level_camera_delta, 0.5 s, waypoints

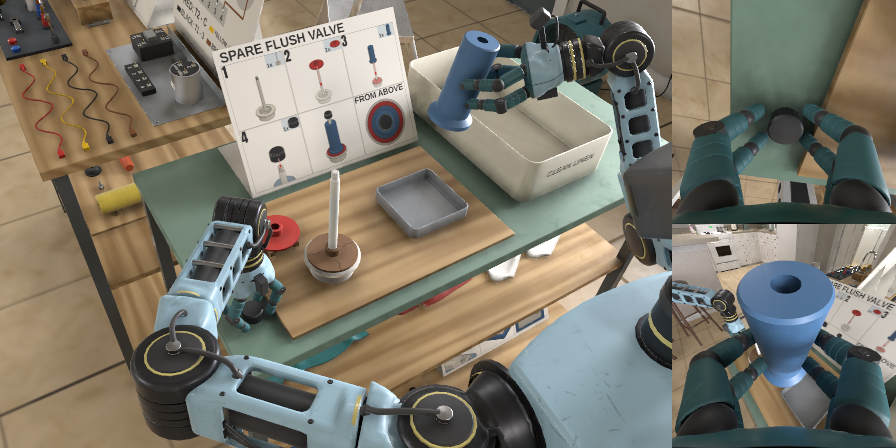R 225 518 826, -92 37 12, 13 0 99, 47, tips 19 -31 130, 19 33 131, -19 27 130, -19 -27 130. L -122 861 638, 1 100 0, 74 -1 67, 38, tips 18 27 131, 19 -27 131, -19 -27 131, -19 26 131. Base. Camera 1676, 2 71 70, 100 -3 0

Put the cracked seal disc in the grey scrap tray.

R501500500500500500485t500527491i500458482m500464484r500536484 L503474502504503501501t500501500i500500499m500500499r500509501 B500500500
